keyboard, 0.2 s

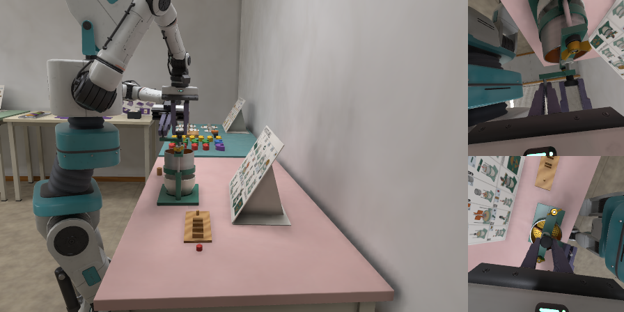R -196 221 1323, -1 100 0, -97 -1 -24, 30. L -257 222 1315, 1 40 -92, 100 0 1, 7. Base. Camera 474, 1 23 97, 100 -4 0

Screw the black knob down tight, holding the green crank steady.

R> z15 L> x7
